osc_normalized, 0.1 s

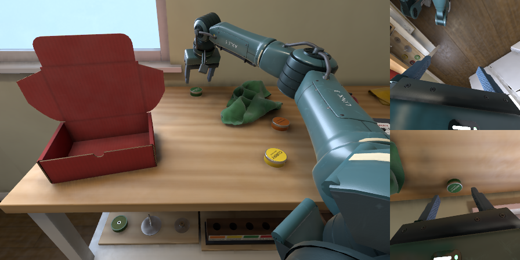R 649 -486 86, 43 -19 -88, 40 91 0, 75. L 281 308 192, 0 0 -100, 0 100 0, 110. Base. Head -37 36. Camera 99 -53 349, 65 -49 -58, -60 -80 0

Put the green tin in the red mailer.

[0.024, -0.010, -0.032, 0.000, 0.000, 0.000, -0.36, 0.000, 0.000, 0.000, 0.000, 0.000, 0.000, -1.00, 0.000, 0.000, 0.000, 0.000, 0.000]
